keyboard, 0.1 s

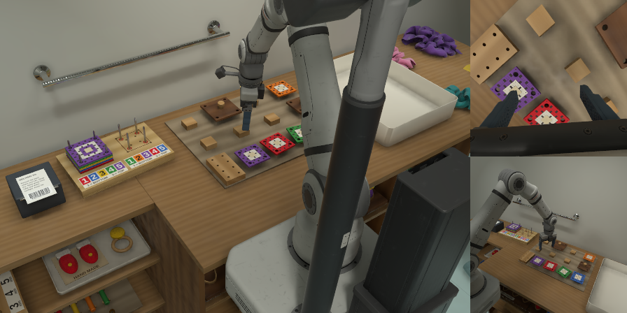R 52 873 1231, -6 100 0, 1 0 100, 90. Base. Camera 994, 1 64 77, 100 -2 0

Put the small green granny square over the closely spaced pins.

> d23 w5 q3
